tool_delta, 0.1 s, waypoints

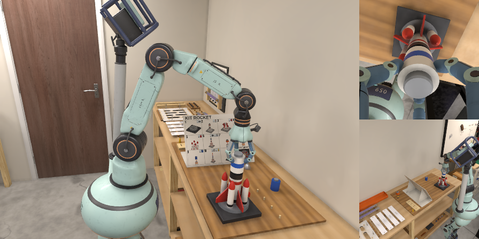R 252 477 868, 1 100 1, -2 1 -100, 46, tips 0 -32 146, 26 15 146, -26 15 145. Base. Camera 1595, 1 34 94, 100 -2 0

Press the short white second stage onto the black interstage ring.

R500500506500500500486t500530486i465477476m535479477 B500500500
